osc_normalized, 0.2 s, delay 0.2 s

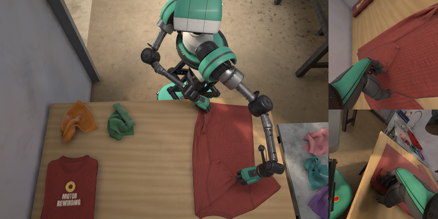R 124 254 820, 2 0 -100, -75 67 -1, 34, tips 15 22 125, 21 71 126, 4 71 125, -12 72 122, -28 74 109. L 160 724 890, -24 8 -97, -92 31 25, 57, tips 15 -11 125, 21 -83 125, 3 -83 125, -12 -83 122, -28 -85 109. Base. Camera 637 665 2176, -20 -35 -92, -87 50 0

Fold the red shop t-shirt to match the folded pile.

[0.000, 0.001, -0.003, 0.000, 0.000, 0.000, 0.29, 0.001, 0.011, -0.001, 0.000, 0.004, 0.001, 0.000, 0.000, 0.000, 0.000, -0.014, 0.000, 0.000, -0.015, 0.000, 0.000, 0.000, 0.000, 0.000, 0.000, 0.000, -0.20, 0.000, 0.000, 0.000, 0.000, 0.000, 0.000, 0.000, 0.000, 0.000, 0.000, 0.000, 0.000, 0.000, 0.000, 0.000, 0.000, 0.000, 0.000]
